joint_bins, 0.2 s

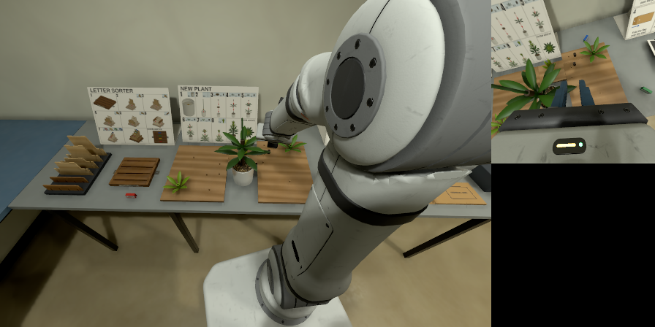R joints 10 -3 140 103 -8 90, 489 -106 268, 61 -25 -75, -43 -90 -5, 23. Torso joints 485. Base. Camera -2 130 739, 63 -17 -75, -26 -97 0

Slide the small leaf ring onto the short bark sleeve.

155 144 120 125 152 105 53 128 128 128 128
